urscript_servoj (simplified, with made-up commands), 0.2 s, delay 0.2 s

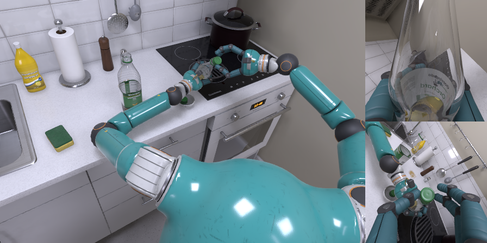R joints 90 37 -43 89 98 -41 12, 560 141 250, 20 95 -26, 55 11 83, 30, tips 0 -20 145, 12 30 147, -12 23 147. L joints 50 57 -31 103 -14 -15 134, 674 182 138, 88 -46 9, -35 -78 -52, 0, tips 0 8 141, 12 -10 141, -12 -8 141. Torso joints 445. Camera -249 137 736, 69 10 -72, 21 -97 7
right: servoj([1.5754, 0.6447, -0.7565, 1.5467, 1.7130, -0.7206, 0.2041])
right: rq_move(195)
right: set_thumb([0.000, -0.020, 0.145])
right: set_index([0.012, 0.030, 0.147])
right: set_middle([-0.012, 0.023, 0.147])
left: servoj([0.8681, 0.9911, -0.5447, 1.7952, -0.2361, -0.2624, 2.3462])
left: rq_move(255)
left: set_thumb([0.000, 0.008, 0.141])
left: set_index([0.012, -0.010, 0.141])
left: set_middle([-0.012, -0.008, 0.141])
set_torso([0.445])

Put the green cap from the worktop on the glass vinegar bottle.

right: servoj([1.5653, 0.6216, -0.7520, 1.5145, 1.7068, -0.7159, 0.1673])
right: rq_move(225)
right: set_thumb([0.000, -0.017, 0.144])
right: set_middle([-0.012, 0.017, 0.146])
left: servoj([0.8737, 0.9992, -0.5548, 1.7984, -0.2288, -0.2688, 2.3456])
left: set_thumb([0.000, -0.014, 0.129])
left: set_index([0.012, -0.004, 0.140])
left: set_middle([-0.012, 0.002, 0.138])
